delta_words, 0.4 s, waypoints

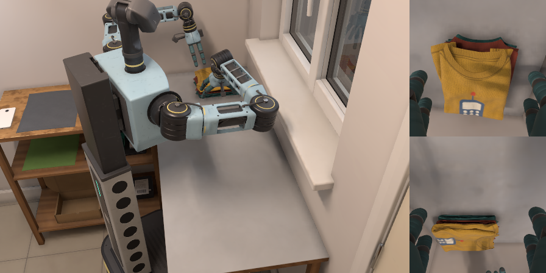R 25 958 1421, -6 89 45, -99 1 -14, 112, tips 18 -66 131, 19 66 131, -19 66 131, -19 -66 131. L -61 953 1692, 21 97 -8, -14 11 98, 112, tips 19 66 131, 19 -66 131, -19 -66 131, -19 66 131. Base. Camera 1119, -2 65 76, 100 3 0

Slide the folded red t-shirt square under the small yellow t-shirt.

R right 0t500499500i500500500m500500500r500500500 L left 48 up 22 near 17 tipaway 2 tipleft 2t500501500i500500500m500500500r500499501
